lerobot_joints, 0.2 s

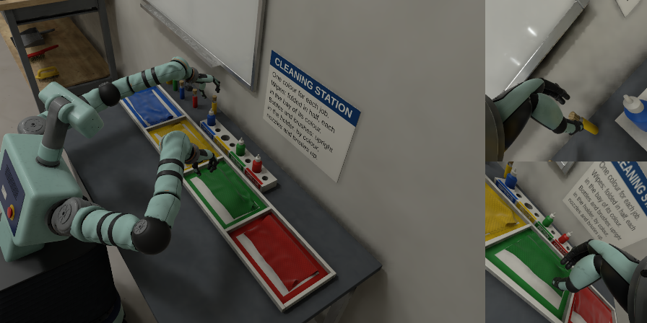R joints 157 95 -105 121 -119 86 -146, 568 -253 158, 7 0 -100, 100 -1 7, 27, tips 13 19 104, 18 59 105, 3 59 105. L joints 115 41 -50 46 76 -72 42, 858 156 129, 27 -4 -96, -95 12 -27, 47, tips 13 -9 105, 18 -69 105, 3 -69 105. Torso joints 42. Base. Camera 79 -1031 1066, 47 56 -68, 81 -59 7
{"right_j1.pos": 157.3, "right_j2.pos": 95.2, "right_j3.pos": -104.8, "right_j4.pos": 121.1, "right_j5.pos": -118.5, "right_j6.pos": 86.1, "right_j7.pos": -145.8, "right_grip.pos": 34, "right_thumb_x.pos": 12.6, "right_thumb_y.pos": 19.3, "right_thumb_z.pos": 104.2, "right_index_x.pos": 17.9, "right_index_y.pos": 58.6, "right_index_z.pos": 104.9, "right_middle_x.pos": 3.4, "right_middle_y.pos": 59.2, "right_middle_z.pos": 105.0, "left_j1.pos": 114.9, "left_j2.pos": 41.2, "left_j3.pos": -49.9, "left_j4.pos": 45.9, "left_j5.pos": 75.7, "left_j6.pos": -71.6, "left_j7.pos": 42.4, "left_grip.pos": 59, "left_thumb_x.pos": 12.5, "left_thumb_y.pos": -9.3, "left_thumb_z.pos": 104.7, "left_index_x.pos": 17.8, "left_index_y.pos": -69.0, "left_index_z.pos": 105.4, "left_middle_x.pos": 2.9, "left_middle_y.pos": -69.2, "left_middle_z.pos": 105.3, "t1.pos": 42.3, "forward.pos": 0.0, "left.pos": 0.0, "turn_left.pos": 0.0}

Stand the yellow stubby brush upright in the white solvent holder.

{"right_j1.pos": 157.3, "right_j2.pos": 95.2, "right_j3.pos": -104.8, "right_j4.pos": 121.0, "right_j5.pos": -118.5, "right_j6.pos": 86.1, "right_j7.pos": -145.8, "right_grip.pos": 33, "right_thumb_x.pos": 12.6, "right_thumb_y.pos": 19.3, "right_thumb_z.pos": 104.2, "right_index_x.pos": 18.0, "right_index_y.pos": 58.7, "right_index_z.pos": 104.8, "right_middle_x.pos": 3.4, "right_middle_y.pos": 59.2, "right_middle_z.pos": 105.0, "left_j1.pos": 114.9, "left_j2.pos": 38.6, "left_j3.pos": -49.4, "left_j4.pos": 37.1, "left_j5.pos": 74.7, "left_j6.pos": -65.6, "left_j7.pos": 35.0, "left_grip.pos": 59, "left_thumb_x.pos": 12.7, "left_thumb_y.pos": -8.7, "left_thumb_z.pos": 104.7, "left_index_x.pos": 17.8, "left_index_y.pos": -69.3, "left_index_z.pos": 105.4, "left_middle_x.pos": 2.9, "left_middle_y.pos": -69.3, "left_middle_z.pos": 105.3, "t1.pos": 42.3, "forward.pos": 0.0, "left.pos": 0.0, "turn_left.pos": 0.0}
